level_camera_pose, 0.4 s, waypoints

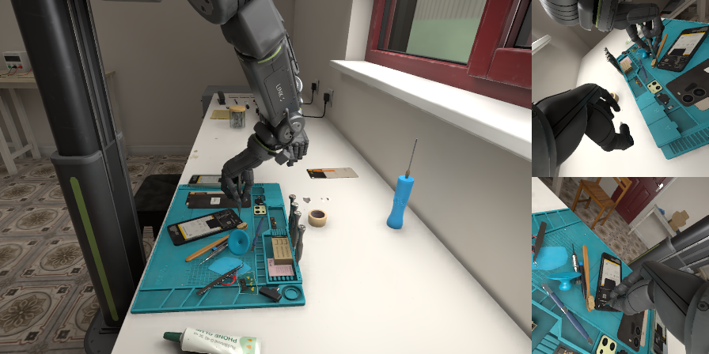R -55 348 581, 2 100 5, -100 2 -6, 1, tips 13 30 105, 19 40 105, 5 47 106, -8 35 52, -18 33 47. L 65 335 743, -6 100 0, -19 -1 98, 14, tips 14 -21 91, 14 -59 92, 5 -37 63, -8 -33 55, -18 -33 50. Base. Camera 1180, 1 45 89, 100 -2 0
R486587395502600505400502494001t500500500i500500500m500500500r500500500l500500500 L516584436494600500481499598014t500500500i500500500m500500500r500500500l500500500 B500500500

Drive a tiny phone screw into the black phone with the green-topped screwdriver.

R486588395502600505400502494000t499503499m500497499 Li499501500l500501500
